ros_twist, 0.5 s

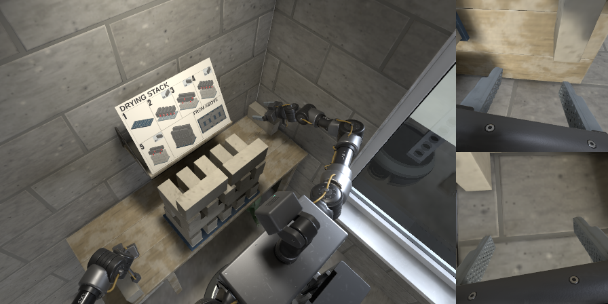R 650 -597 907, 83 13 -54, -22 97 -10, 102. L 479 345 909, 45 -11 -89, 22 98 -1, 74. Base. Camera 28 297 2068, 38 -41 -83, -67 -74 5

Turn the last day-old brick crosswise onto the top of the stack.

right_twist: {linear: {x: 0.069, y: -0.117, z: -0.125}, angular: {x: -0.13, y: -0.02, z: -0.31}}
right_gripper: {position: 0.102}
left_twist: {linear: {x: -0.020, y: 0.107, z: -0.142}, angular: {x: 0.00, y: 0.12, z: 0.34}}
left_gripper: {position: 0.074}
cmd_vel: {linear: {x: 0.000, y: 0.000}, angular: {z: 0.000}}
